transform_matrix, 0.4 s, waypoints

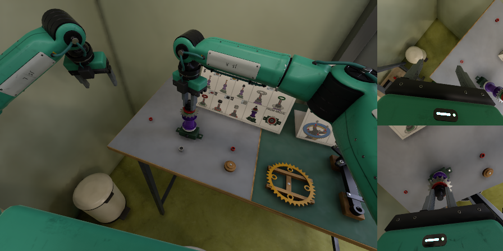R 599 112 163, -1 -1 -100, -49 -87 1, 26. L 583 436 223, 32 12 -94, 35 -94 0, 86. Base. Camera 134 19 561, 67 14 -73, 20 -98 0
right matrix: 0.873 -0.488 -0.010 0.599 -0.488 -0.873 -0.006 0.112 -0.006 0.010 -1.000 0.163; gripper: 0.026
left matrix: 0.883 0.346 0.317 0.583 0.324 -0.938 0.122 0.436 0.340 -0.005 -0.940 0.223; gripper: 0.086
base: 0.000 0.000 0.000

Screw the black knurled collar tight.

right matrix: 0.866 -0.500 -0.003 0.599 -0.500 -0.866 -0.005 0.112 0.000 0.006 -1.000 0.163; gripper: 0.040
left matrix: 0.883 0.346 0.317 0.583 0.324 -0.938 0.121 0.436 0.340 -0.004 -0.940 0.223
